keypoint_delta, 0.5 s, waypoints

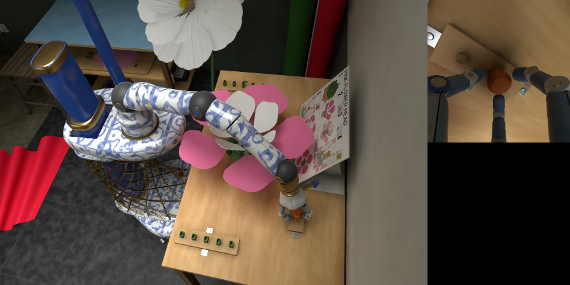R 181 1129 446, 22 96 -15, -14 -12 -98, 42, tips 0 -29 147, 25 15 147, -24 14 147. Base. Camera 1933, -9 82 56, 99 11 0

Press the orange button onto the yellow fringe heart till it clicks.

R501499500496498474504504526t500510500i495498500m505497500 B500500500
